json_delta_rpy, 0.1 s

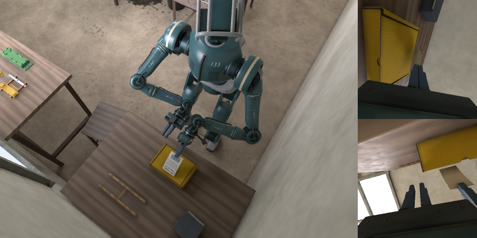R 452 -29 909, 98 -4 -21, 5 100 3, 13. L 522 105 958, 86 -1 -51, 51 -1 86, 0. Base. Camera 830 361 2227, -34 -26 -90, -56 83 -2

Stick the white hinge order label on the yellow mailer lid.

{"left": {"position": {"x": -2.7, "y": 0.1, "z": -8.1}}}
